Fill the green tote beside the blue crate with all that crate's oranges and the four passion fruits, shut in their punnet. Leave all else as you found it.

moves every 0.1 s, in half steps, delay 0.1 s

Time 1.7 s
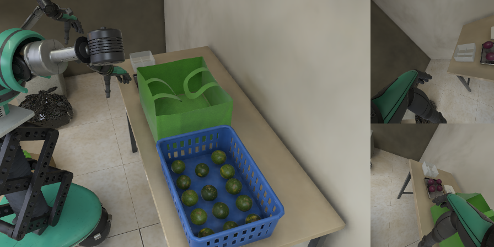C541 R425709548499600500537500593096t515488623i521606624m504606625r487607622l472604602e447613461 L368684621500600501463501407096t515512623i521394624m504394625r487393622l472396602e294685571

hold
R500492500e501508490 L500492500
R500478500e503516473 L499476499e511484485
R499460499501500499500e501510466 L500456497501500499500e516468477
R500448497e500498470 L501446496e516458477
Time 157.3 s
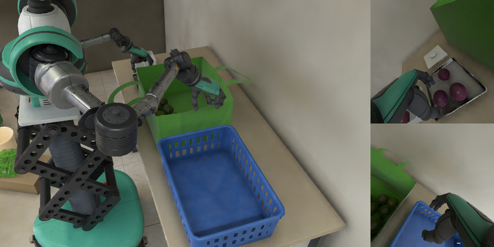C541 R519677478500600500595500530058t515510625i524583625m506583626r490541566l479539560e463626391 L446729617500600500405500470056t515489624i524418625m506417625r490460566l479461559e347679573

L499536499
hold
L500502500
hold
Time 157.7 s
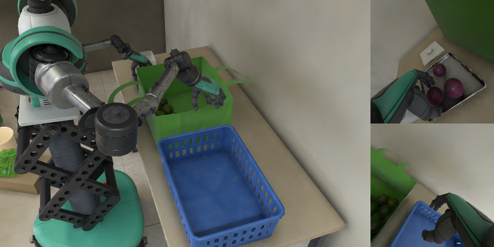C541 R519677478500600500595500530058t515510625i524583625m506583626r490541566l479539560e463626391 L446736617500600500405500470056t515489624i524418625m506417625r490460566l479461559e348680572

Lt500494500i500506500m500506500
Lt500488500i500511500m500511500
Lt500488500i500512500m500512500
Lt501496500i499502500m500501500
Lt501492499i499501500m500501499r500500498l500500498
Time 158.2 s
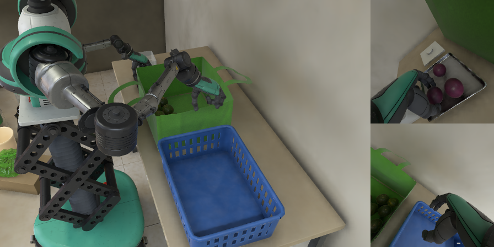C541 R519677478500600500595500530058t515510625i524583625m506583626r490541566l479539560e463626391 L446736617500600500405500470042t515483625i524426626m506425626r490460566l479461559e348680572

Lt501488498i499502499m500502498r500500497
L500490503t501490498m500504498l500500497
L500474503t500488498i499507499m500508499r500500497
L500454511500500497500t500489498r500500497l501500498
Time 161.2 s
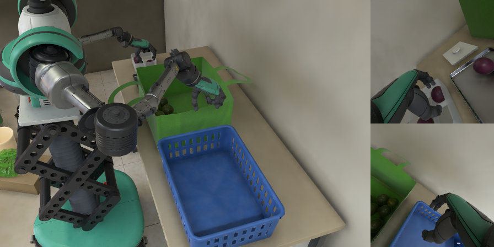C541 R519677478500600500595500530058t515510625i524583625m506583626r490541566l479539560e463626391 L450730646520598506407521470052t515486625i524420625m506419625r490460566l478461559e354678583

L498450455500494503500m501500500
L497456424499488504500t500503500i499497500m501498500
L497472402497482506500e480522430
L498488395496478507500m500498500e492528417
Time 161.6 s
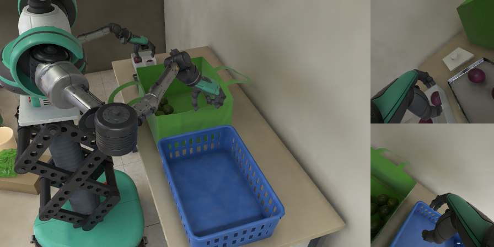C541 R519677478500600500595500530058t515510625i524583625m506583626r490541566l479539560e463626391 L449720634517598507408519464054t515488625i524419625m506418625r490460566l478461560e348680574

L497498394495476509500i500499500e499528409
L495506395495478509500e499522412
L496508401496484507500e483502444
L496508415499490504500e468486482
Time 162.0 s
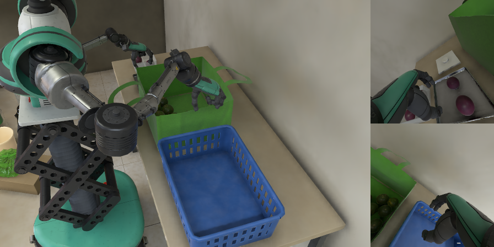C541 R519677478500600500595500530058t515510625i524583625m506583626r490541566l479539560e463626391 L448720614511599506414513450057t515489625i523417625m506417625r490460566l478461560e348684559

L498506449e475488501
Le492496503
hold
hold
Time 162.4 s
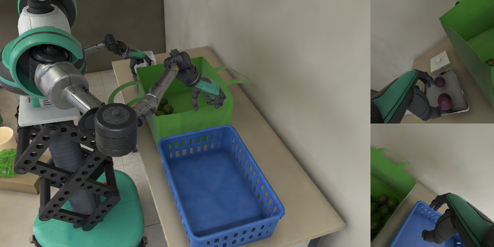C541 R519677478500600500595500530058t515510625i524583625m506583626r490541566l479539560e463626391 L448722602509599506416511447057t515489625i523417625m506417625r490460566l478461560e343682556

hold
hold
L499536499
L498570496499500501500
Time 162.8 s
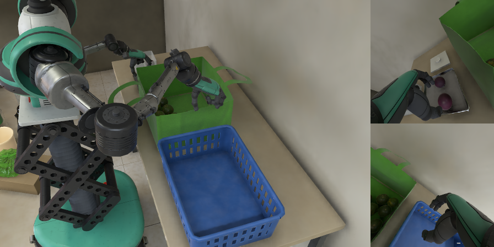C541 R519677478500600500595500530058t515510625i524583625m506583626r490541566l479539560e463626391 L448724602509599506416511447057t515489625i523417625m506417625r490460566l478461560e343682556

L498570496
L499548499
L500524500
L500508500
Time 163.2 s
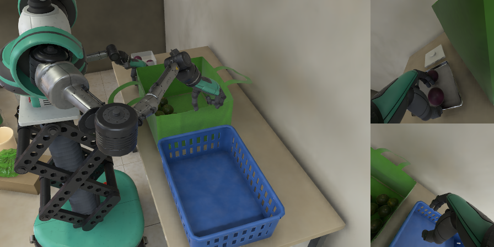C541 R519677478500600500595500530058t515510625i524583625m506583626r490541566l479539560e463626391 L448735602509600505416510447057t515489625i523417625m506417625r490460566l478461560e344683554

hold
Lt500497500i500503500m500503500
Lt500492500i500509500m500508500
Lt500488500i500512500m500512500
Lt500498500i500501500m500501500
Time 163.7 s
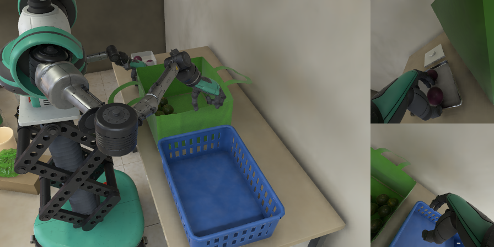C541 R519677478500600500595500530058t515510625i524583625m506583626r490541566l479539560e463626391 L448736602509599505416510447051t515487625i523420625m506420625r490460566l478461560e344683554

Lt500494499i500501500m500502499r500500499l501500499
Lt501490498i500503499m500503498r500500497l501500497
L500496500t501488498i500506499m500506499
L499482504i499506499m500506499r500500497
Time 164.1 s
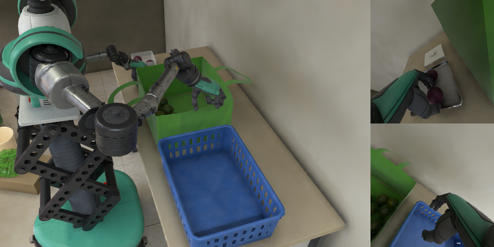C541 R519677478500600500595500530058t515510625i524583625m506583626r490541566l479539560e463626391 L448736602509599505416510447040t515480624i524425625m506425625r490460564l479461558e344683554

L499464513m500506499r500500497l501499497
L500450535t500490499i499506500
L500446557t500489498r500500497
L499450578500494500500m500506499r500499497l500500498
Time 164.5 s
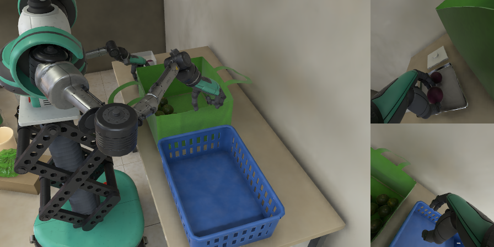C541 R519677478500600500595500530058t515510625i524583625m506583626r490541566l479539560e463626391 L448729605509599505416510447039t515480624i523426625m506426625r490460561l479460555e344682558

L498458593500486500500
L499468602500480500500t501489498i500506499r500499497l500500498
L499478605501474501500
L498492606501474501500
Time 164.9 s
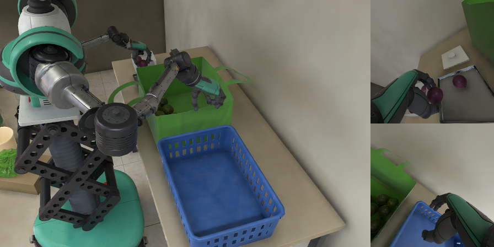C541 R519677478500600500595500530058t515510625i524583625m506583626r490541566l479539560e463626391 L447720624508599506421510440038t515479624i524426626m507426625r490459558l479460553e348682568

L496502605500476500500r499499499l500499499
L497514598501482499500
L498524588503490500500
L499532567r500498499l500499499
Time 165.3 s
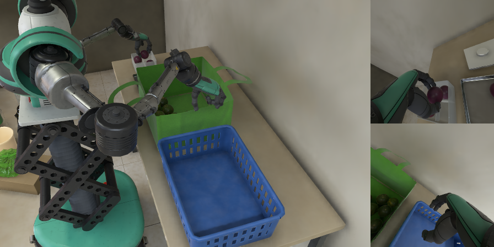C541 R519677478500600500595500530058t515510625i524583625m506583626r490541566l479539560e463626391 L447720646507600507432510427038t515479624i524427626m507426625r490459557l479459551e357682576

L498538547t501492499i499504499m500505499r500499499
L498538526t500497500i500502500m500502500r500500499l501500500
L500532511t500501500i500499500m500499500r500501501l500501501
L500518503t500501500i500498500m500498500r500501501
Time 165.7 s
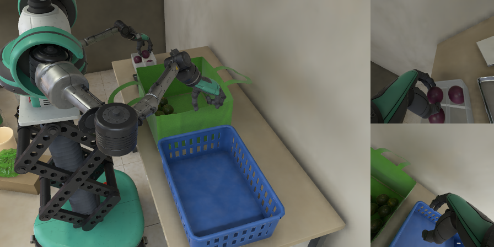C541 R519677478500600500595500530058t515510625i524583625m506583626r490541566l479539560e463626391 L446728658507599507433510426039t515481625i524426626m507426626r490458556l478459551e362681581

Lt500501500i500498500m500498500
Lt500504500i500496500m500496500r500500501l501500501
Lt500506500i500495500m500495500r500501504l500500503
L500500500l501501503
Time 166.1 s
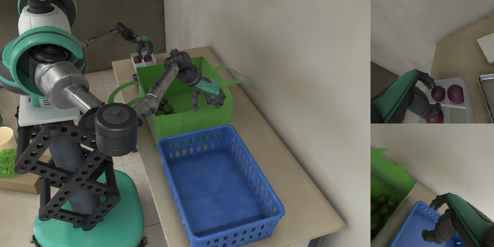C541 R519677478500600500595500530058t515510625i524583625m506583626r490541566l479539560e463626391 L446730658507599508433510426045t515483624i524423626m507423625r490459557l478460552e362681581

Lr500501507l501501506
Lt500501500i500498500l501501504
Lr500500504l500500504
Lr500500502l500500502
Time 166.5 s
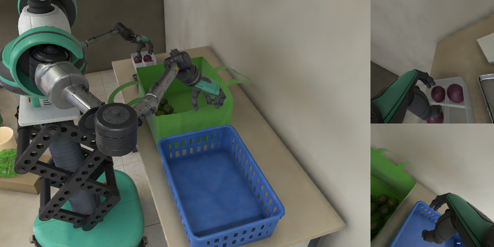C541 R519677478500600500595500530058t515510625i524583625m506583626r490541566l479539560e463626391 L446730658507599508433510426051t515487624i524421626m507420625r490460564l479461557e362681581

hold
hold
L503478494
L506458484
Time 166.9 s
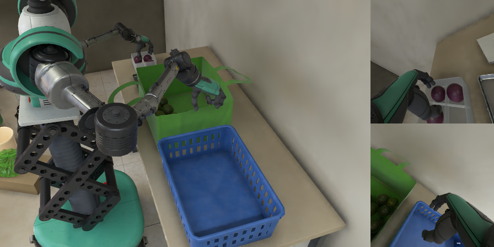C541 R519677478500600500595500530058t515510625i524583625m506583626r490541566l479539560e463626391 L446730658507599508433510426052t515487624i524420626m507420625r490460566l478461559e362681581

L515454460497504500500
L523462434492510500500t500503500i500497500m499498500
L529474418487516499500i500498500
L532488412487520499500t500502500m500498500
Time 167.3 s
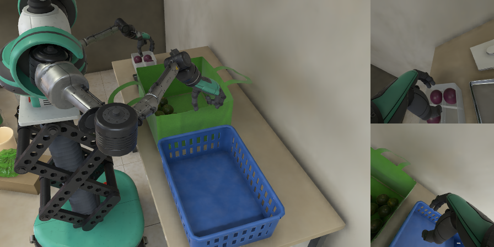C541 R519677478500600500595500530058t515510625i524583625m506583626r490541566l479539560e463626391 L449721650507600505431509428053t515487624i524419626m507419625r490460566l478461559e361682580

L533500408484524499500
L533508408484524499500
L534510409487522499500
L536508411487516499500
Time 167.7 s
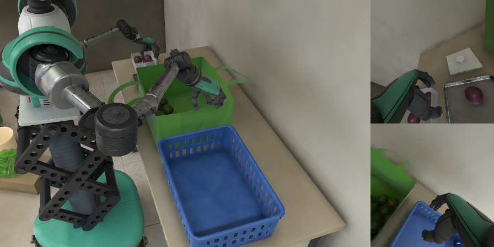C541 R519677478500600500595500530058t515510625i524583625m506583626r490541566l479539560e463626391 L456721630508600494420503440056t515489624i524418626m507417625r490460566l478461559e359683577

L536504416493510499500
L532502426
L519500455
hold
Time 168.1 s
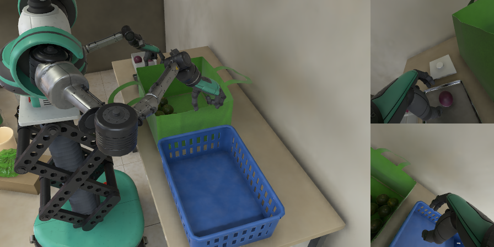C541 R519677478500600500595500530058t515510625i524583625m506583626r490541566l479539560e463626391 L464722612507599489416500446056t515489624i524418626m507417625r490460566l478461559e361685573

L500500500
hold
hold
hold
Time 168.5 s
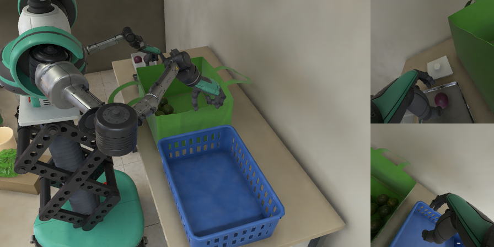C541 R519677478500600500595500530058t515510625i524583625m506583626r490541566l479539560e463626391 L465722610507599489416500446056t515489624i524418626m507417625r490460566l479461559e362685572

L500534500
L500568500
L499570499
L499548499
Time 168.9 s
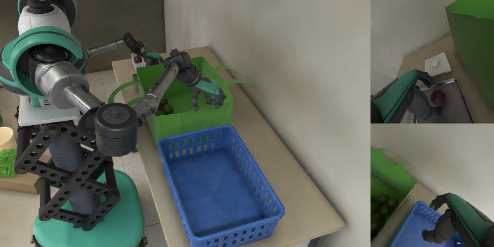C541 R519677478500600500595500530058t515510625i524583625m506583626r490541566l479539560e463626391 L465731610507599488416500446056t515489624i524418626m507417625r490460566l479461559e362686571

L499526499
hold
hold
Lt500497500i500503500m500503500
Lt500491500i500508500m500509500
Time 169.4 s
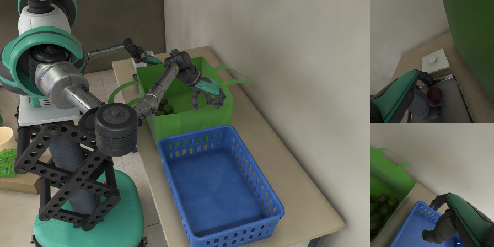C541 R519677478500600500595500530058t515510625i524583625m506583626r490541566l479539560e463626391 L465736610507599489416500446056t515489624i524418626m507417625r490460566l479461559e362686570

Lt500488500i500512500m500512500
Lt500496500i500501500m500501500
Lt501493499i499502499m500502499r500500498l500500498
Lt501488498i499503499m500503498r500500497l501500497
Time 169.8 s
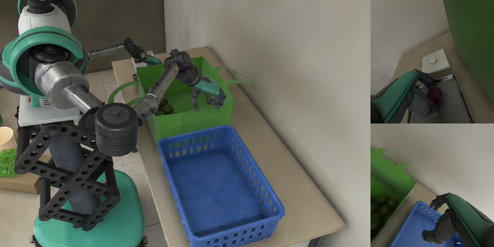C541 R519677478500600500595500530058t515510625i524583625m506583626r490541566l479539560e463626391 L465736610507599489416500446044t515483625i524424626m507424626r490460566l479461559e362686570

L500496500t501490498m499506498
L499482504499498501500t500490498i500507499m499507498r500500497l501499497
L496464510499494501500r500500497
L488448522500488503500t500490498l500500498
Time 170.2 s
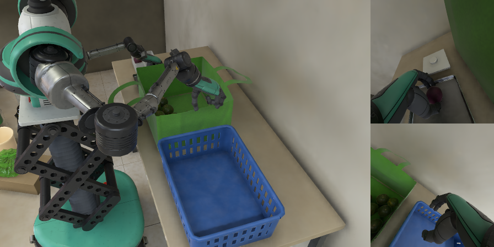C541 R519677478500600500595500530058t515510625i524583625m506583626r490541566l479539560e463626391 L464732611507599488417499445040t515481624i524425625m506425625r490460561l479460555e362686570

L478440536500484506500m500506499r500500497l500500498
L470438554500478508500
L462440568502472510500r500499497l500499498
L455450576502470510500
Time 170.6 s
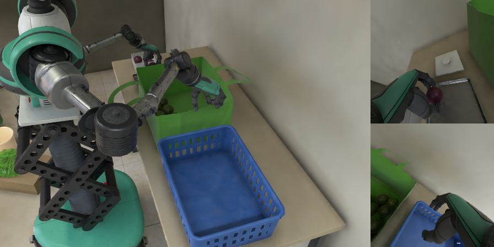C541 R519677478500600500595500530058t515510625i524583625m506583626r490541566l479539560e463626391 L458720622504599490427496432040t515481624i524426625m506426625r490460559l479460553e362685573

L450464579500470511500
L447486582500470511500t501489498r500499499l500499499
L447508579502470510500
L455532564502474510500
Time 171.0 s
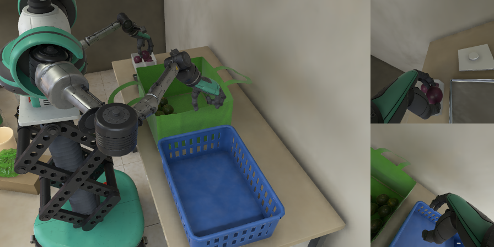C541 R519677478500600500595500530058t515510625i524583625m506583626r490541566l479539560e463626391 L448716637500599490442492419040t515480624i524426625m506426625r490459557l478459552e363684577

L467548548503480508500r499499499
L481556529502486507500
L491554513502490504500t500492499i499504500m500504499r500499499
L497544503501494501500t500497500i500501500m500501500r501500500
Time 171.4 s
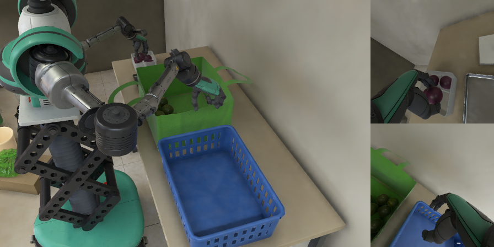C541 R519677478500600500595500530058t515510625i524583625m506583626r490541566l479539560e463626391 L442726646495599490454489412040t515480624i524426625m506426625r490458556l478458551e364684578

L500534500t500501500i500499500m500499500
L500518500t500501500
Lt500502500i500498500m500498500
Lt500502500i500497500m500497500
